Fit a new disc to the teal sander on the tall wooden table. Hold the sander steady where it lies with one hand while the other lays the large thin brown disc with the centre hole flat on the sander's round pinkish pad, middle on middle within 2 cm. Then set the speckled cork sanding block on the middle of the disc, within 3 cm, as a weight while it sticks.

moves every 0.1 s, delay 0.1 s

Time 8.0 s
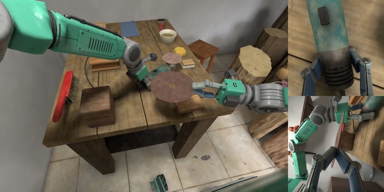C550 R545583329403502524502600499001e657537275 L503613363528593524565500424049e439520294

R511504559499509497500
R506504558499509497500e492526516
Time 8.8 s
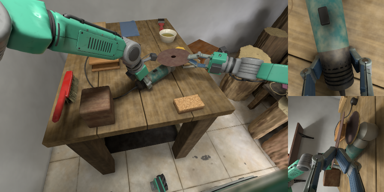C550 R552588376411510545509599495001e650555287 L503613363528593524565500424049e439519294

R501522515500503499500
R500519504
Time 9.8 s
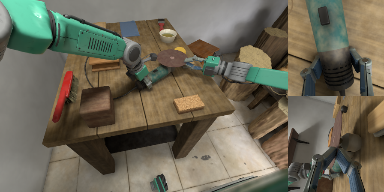C550 R553598383413511548510599495013e646562291 L503613363528593524565500424049e439520293

R500498498
hold
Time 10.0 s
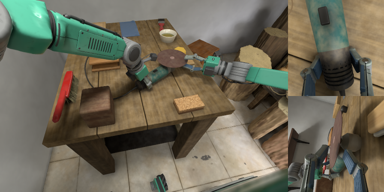C550 R553598383413512548510599495032e646562291 L503613363528593524565500424049e439520293

R503498496
R514498490
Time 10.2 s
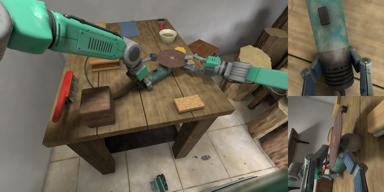C550 R553598383413512548510599495032e646562291 L503613363528593524565500424049e439520293

R523497483499500499500
R520493478494503495500
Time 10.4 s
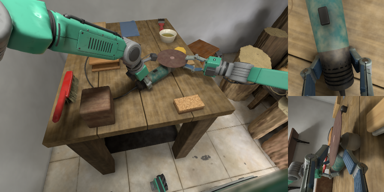C550 R557598381413512549510599494032e649559288 L503613363528593524565500424049e440519293

R509491477491505493503
R500490480490505492500
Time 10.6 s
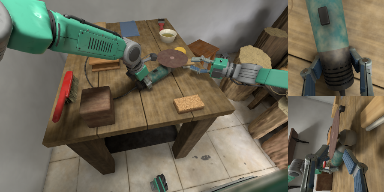C550 R560597377414516549513599491032e651556286 L503613363528593524565500424049e439519294

R497492484490505493500
R496492487491505493505
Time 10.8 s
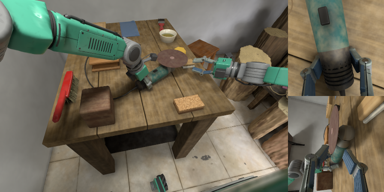C550 R560595373418526551519596481032e653548283 L503613363528593524565500424049e439520294

R497494489493504494500
R498494492495503496500
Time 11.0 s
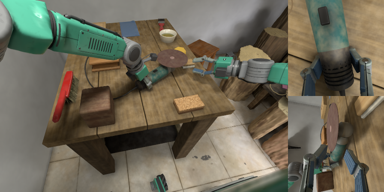C550 R559594371421531552522595476037e654546282 L503613363528593524565500424049e439520294

R498495494496502497500
R497495494496502497500
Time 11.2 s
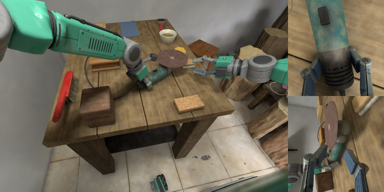C550 R559594369423536553524593472037e654543282 L503613363528593524565500424049e439520294

R496494493496502497500
R496494492496502497500
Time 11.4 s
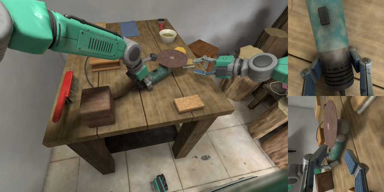C550 R559593368425539553526591469037e654541282 L503613363528593524565500424049e439520294

R496494492495503496503
R494494489493504495503
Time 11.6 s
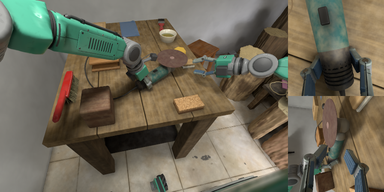C550 R559593367426541553527590467037e655541282 L503613363528593524565500424049e439520294

R494494486491505493503
R493495484490506492505
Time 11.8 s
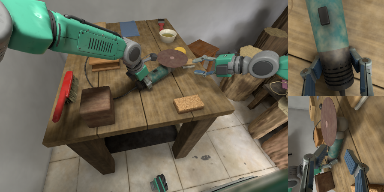C550 R558591365430548552529587460040e655540281 L503613363528593524565500424049e439520294

R493495482488507491500
R492496479487508490518
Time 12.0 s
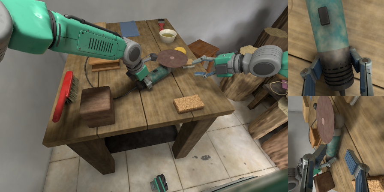C550 R556591362435556552532582453040e655539281 L503613363528593524565500424049e439520294

R492497476486508488500
R492498476486508488512
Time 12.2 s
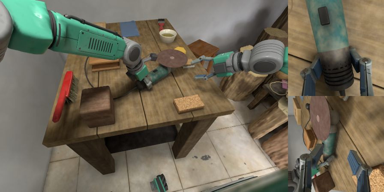C550 R555590357442565549535574443058e654538283 L503613363528593524565500424049e439520294

R492499476485509489500
R492500477485509489513
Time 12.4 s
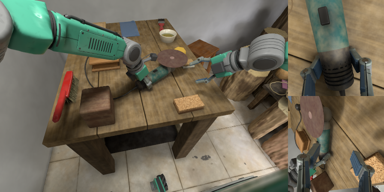C550 R554590354449572547537567436070e653537285 L503613363528593524565500424049e439520294

R492502476485508489500
R492503476485507489513
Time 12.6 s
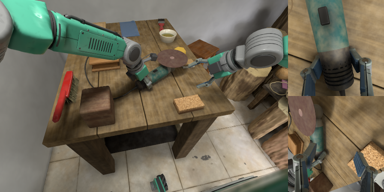C550 R552591348460582540537555425083e649534292 L503613363528593524565500424049e440520294

R492503476485508489500
R492504477485508488511
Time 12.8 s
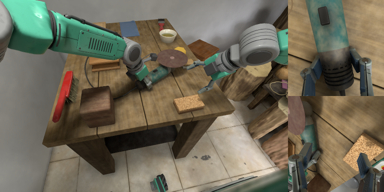C550 R551592343468589533537544418096e645532297 L503613363528593524565500424049e440520294

R493508478485508488500
R494511480485508489500
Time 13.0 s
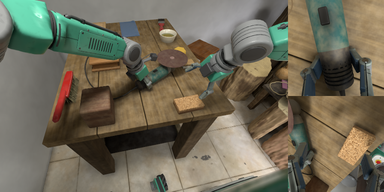C550 R550592340475593527535535413107e643530301 L503613363528593524565500424049e440520294

R496515484485508489500
R497518488486508489500
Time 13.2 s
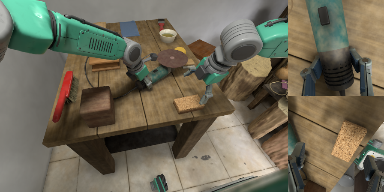C550 R549596335486598516531519407106e635528309 L503613363528593524565500424049e440520294

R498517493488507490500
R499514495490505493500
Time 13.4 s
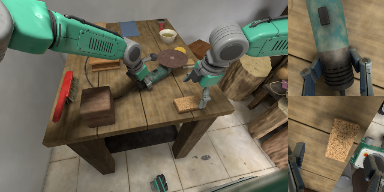C550 R548599333493599509528510405106e633527311 L503613363528593524565500424049e440520294

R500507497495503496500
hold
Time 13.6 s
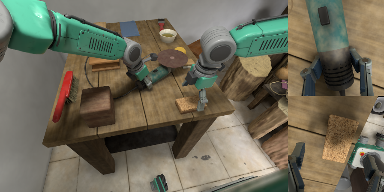C550 R548602333498600501524501403106e629527314 L503613363528593524565500424049e440520293

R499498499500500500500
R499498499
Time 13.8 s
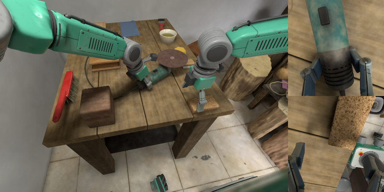C550 R548603332500600500523500403106e628527315 L503613363528593524565500424049e440519293

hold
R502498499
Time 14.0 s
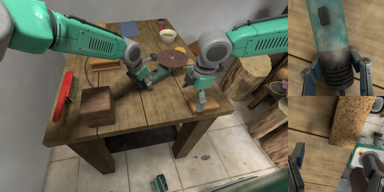C550 R548603332500600499523499403106e628527315 L503613363528593524565500424049e440520293

R514498499500501500500e512506490
R527498499501502499500e523508481
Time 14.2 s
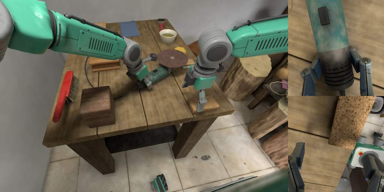C550 R548603332500600499523500403106e628527315 L503613363528593524565500424049e440520293

R534499498501503500500
R532499498
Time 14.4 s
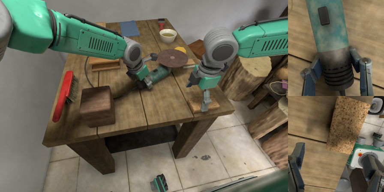C550 R556603332500600500522500402106e636529308 L503613363528593524565500424049e440519293

R520499499500502499500
R507498499500501499500
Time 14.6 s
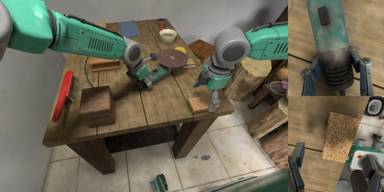C550 R562603332499600500520500402106e640530304 L503613363528593524565500424049e439520294

hold
hold
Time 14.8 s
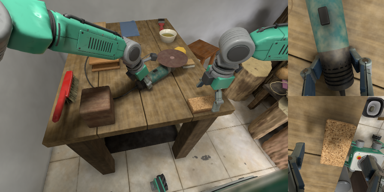C550 R563603332500600500519500402106e640530304 L503613363528593524565500424049e439519294

R499507499
R499515499
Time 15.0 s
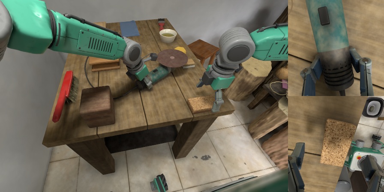C550 R563603332500600500520500402106e640530304 L503613363528593524565500424049e440519294

R499518498
R500515498
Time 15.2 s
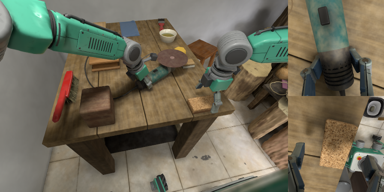C550 R562607332500600500520500402106e639531305 L503613363528593524565500424049e440519293

R500513498
R500510499
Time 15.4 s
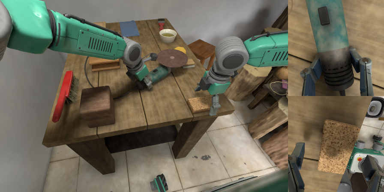C550 R562610332500600500520500402106e639532305 L503613363528593524565500424049e440519293

R499505499
hold
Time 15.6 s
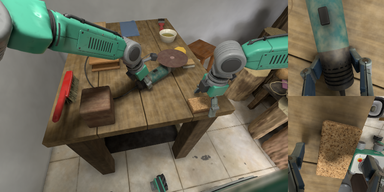C550 R563613332500600500520500402106e638533306 L503613363528593524565500424049e440519293

hold
R500498499500500500460
R500498499500500500460
R499498499500500500460
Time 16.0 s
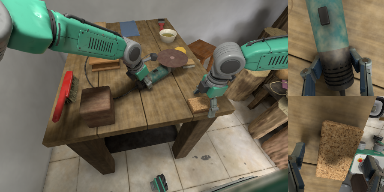C550 R563613332500600500520500402106e638533306 L503613363528593524565500424049e440519294

hold
R499498499500500500460
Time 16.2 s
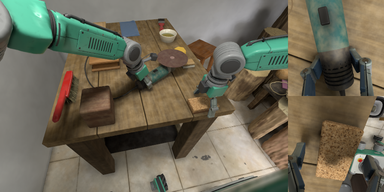C550 R562613332500600500520500402098e638533306 L503613363528593524565500424049e440519294

R500498499501500499464
hold
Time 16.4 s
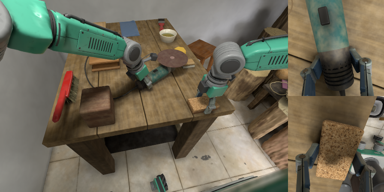C550 R562613332500600500520500402066e638533306 L503613363528593524565500424049e440519294

R499498498500500500500
hold
